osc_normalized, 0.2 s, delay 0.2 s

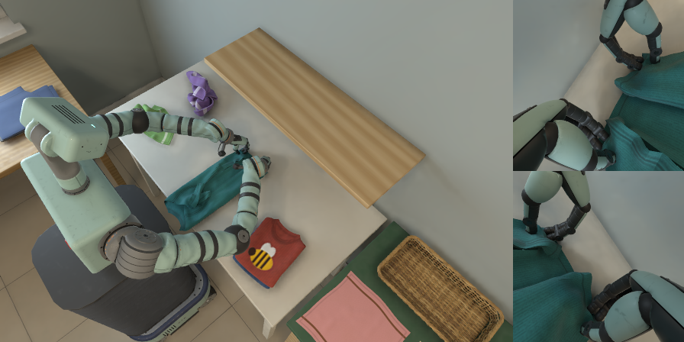R 615 -91 16, 1 0 -100, 94 34 1, 11, tips 13 28 105, 18 51 106, 3 51 105. L 607 42 15, 0 0 -100, -94 34 0, 11, tips 13 -28 105, 18 -53 105, 3 -50 105. Base. Camera 101 -643 1276, 34 39 -86, 76 -65 0

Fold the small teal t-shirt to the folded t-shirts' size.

[0.000, 0.000, 0.000, 0.000, 0.000, 0.000, 1.00, 0.000, 0.021, 0.001, 0.000, -0.016, 0.001, 0.000, -0.017, 0.000, 0.000, 0.000, 0.000, 0.000, 0.000, 0.000, 1.00, 0.001, -0.025, -0.004, 0.000, -0.028, -0.004, 0.000, 0.022, -0.005, 0.000, 0.000, 0.000]
